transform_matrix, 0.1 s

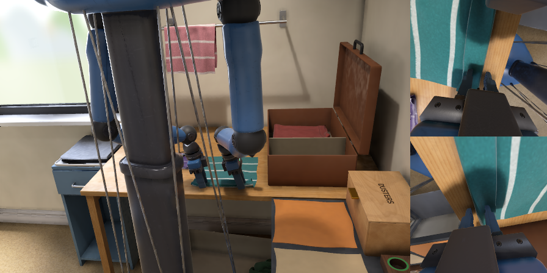R 304 -133 779, 8 -25 -97, 98 20 3, 29. L 273 23 778, 7 -18 -98, -98 -21 -3, 28. Base. Camera -895 -507 1516, 85 37 -38, 37 -93 -8
right matrix: -0.189 0.978 0.084 0.304 0.947 0.205 -0.248 -0.133 -0.260 0.032 -0.965 0.779; gripper: 0.029
left matrix: 0.199 -0.978 0.069 0.273 -0.961 -0.209 -0.184 0.023 0.194 -0.029 -0.981 0.778; gripper: 0.028
base: 0.000 0.000 0.000

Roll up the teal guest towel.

right matrix: -0.190 0.978 0.082 0.305 0.947 0.204 -0.248 -0.133 -0.260 0.031 -0.965 0.778
left matrix: 0.199 -0.977 0.070 0.273 -0.960 -0.209 -0.185 0.023 0.195 -0.030 -0.980 0.777
